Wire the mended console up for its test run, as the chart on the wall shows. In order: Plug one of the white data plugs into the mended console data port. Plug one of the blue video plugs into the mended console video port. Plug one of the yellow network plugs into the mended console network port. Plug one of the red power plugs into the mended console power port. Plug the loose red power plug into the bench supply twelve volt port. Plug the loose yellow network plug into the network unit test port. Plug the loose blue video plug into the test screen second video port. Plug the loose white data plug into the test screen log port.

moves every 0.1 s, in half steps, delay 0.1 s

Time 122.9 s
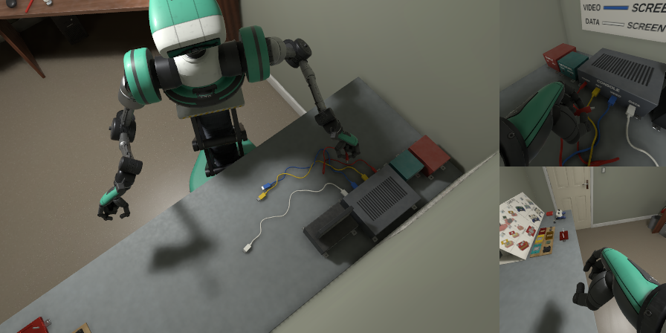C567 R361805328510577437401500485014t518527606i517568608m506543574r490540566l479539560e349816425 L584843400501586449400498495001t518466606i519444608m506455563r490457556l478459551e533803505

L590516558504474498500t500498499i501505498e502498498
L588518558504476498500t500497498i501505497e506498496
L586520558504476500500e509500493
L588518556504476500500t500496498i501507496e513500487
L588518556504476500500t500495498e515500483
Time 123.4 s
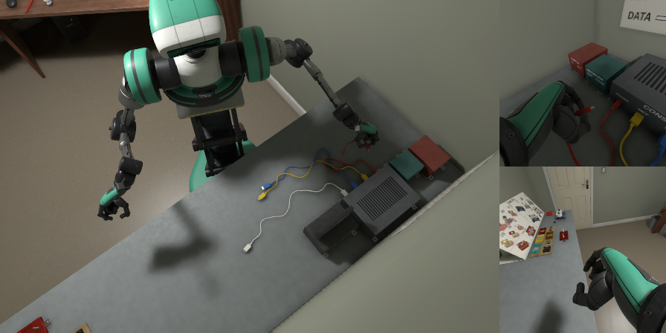C567 R361805328510577437401500485014t518527606i517568608m506543574r490540566l479539560e349816425 L608847415511588453404498474002t518466606i518444608m506455563r490457556l478459551e534802505

L588518556504476498500t500494497i502508495e519498481
L588520556504476498500t500493497i502509495e522496477
L586518556504478500500t500492496i502510494e526494474
L583518552504478500500e528494470
L572522537504478500500
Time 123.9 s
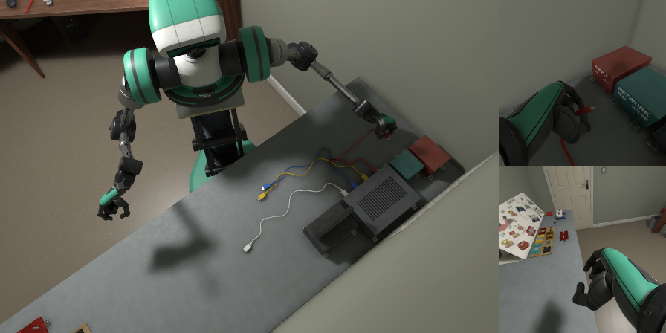C567 R361805328510577437401500485014t518527606i517568608m506543574r490540566l479539560e349816425 L634853431520589460412499453001t518466606i519444608m506455563r490457556l478459551e540801498

L557526516504480498500
L540528495502482498500
L523526482502486498500
L509516483
L503504492t501494497i502508495
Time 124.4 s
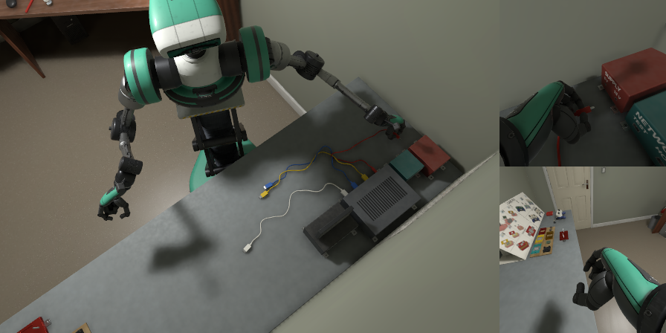C567 R361805328510577437401500485014t518527606i517568608m506543574r490540566l479539560e349816425 L643859431526590465419500441001t518466606i519444608m506455563r490457556l478459551e545803487

Lt500497498i501506497
L500498502t500498499i501505498
Li500505497m500500501
Li501505497
Ll500500501
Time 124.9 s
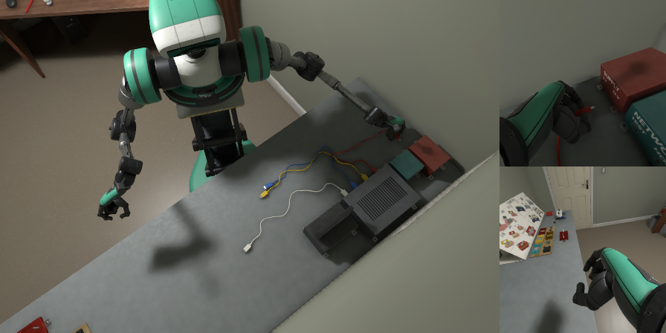C567 R361805328510577437401500485014t518527606i517568608m506543574r490540566l479539560e349816425 L644859431526590465419500441002t519467607i518444608m506455563r490457556l478459551e545803487

hold
hold
L511502489
L522506477
L526506470
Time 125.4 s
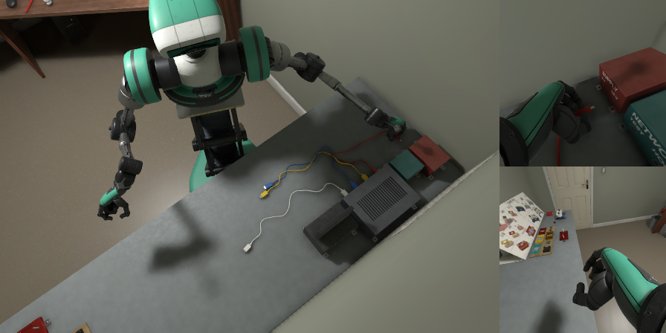C567 R361805328510577437401500485014t518527606i517568608m506543574r490540566l479539560e349816425 L645859429526590464419500441002t519467607i519444608m506455563r490457556l478459552e545802486

L524506472500500502500
L520502473
L515500479
L509500489t499497498
hold
